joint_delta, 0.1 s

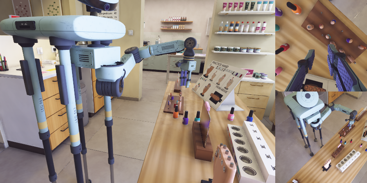R joints -104 105 75 98 72 103 135, 520 390 169, 0 -1 -100, -74 68 0, 30. Torso joints 604. Base. Camera 655 -613 451, -40 86 -33, 90 43 2

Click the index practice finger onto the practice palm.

R488484531449536483484500
